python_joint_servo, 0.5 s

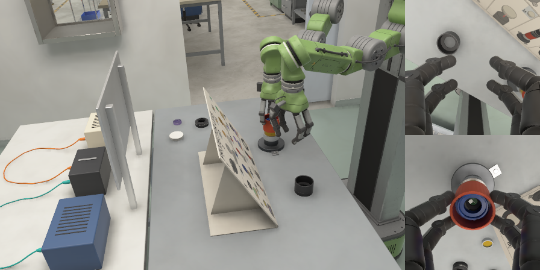R joints -37 29 17 63 126 140 114, 504 123 966, 0 0 -100, 66 75 0, 43, tips 19 -29 147, 18 30 146, -18 30 146, -18 -29 146. L joints 17 3 71 37 123 145 -139, 540 339 1033, -1 0 -100, 43 -90 0, 42, tips 18 29 147, 18 -29 147, -18 -29 146, -18 29 147. Torso joints 805. Base. Camera 983 1182 1625, -17 -83 -53, -96 25 -8
right.servo_j([-0.647, 0.508, 0.295, 1.101, 2.203, 2.442, 1.994])
right.gripper.move(0.043)
right.move_thumb(0.019, -0.029, 0.147)
right.move_index(0.018, 0.030, 0.146)
right.move_middle(-0.018, 0.030, 0.146)
right.move_ring(-0.018, -0.029, 0.146)
left.servo_j([0.298, 0.057, 1.231, 0.646, 2.142, 2.522, -2.421])
left.gripper.move(0.042)
left.move_thumb(0.018, 0.029, 0.147)
left.move_index(0.018, -0.029, 0.147)
left.move_middle(-0.018, -0.029, 0.146)
left.move_ring(-0.018, 0.029, 0.147)
torso.move(0.805)
base.move(0.000, 0.000, 0.000)

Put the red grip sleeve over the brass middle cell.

right.servo_j([-0.647, 0.513, 0.247, 1.103, 2.262, 2.360, 2.052])
right.gripper.move(0.048)
right.move_thumb(0.019, -0.032, 0.146)
right.move_index(0.018, 0.033, 0.146)
right.move_middle(-0.018, 0.032, 0.146)
right.move_ring(-0.018, -0.032, 0.146)
left.servo_j([0.298, 0.058, 1.230, 0.646, 2.142, 2.522, -2.420])
left.move_ring(-0.018, 0.028, 0.146)
